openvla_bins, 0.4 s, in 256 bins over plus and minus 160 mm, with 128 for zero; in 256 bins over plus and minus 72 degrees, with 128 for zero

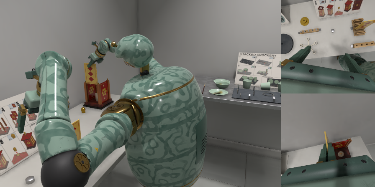R -352 -193 1574, -63 56 54, 44 -31 84, 3. L -308 96 710, -37 80 48, 69 -11 71, 110. Base. Camera 649, -2 -94 -33

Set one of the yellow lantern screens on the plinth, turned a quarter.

128 131 130 128 128 128 0 128 128 128 128 128 128 255 128 128 128
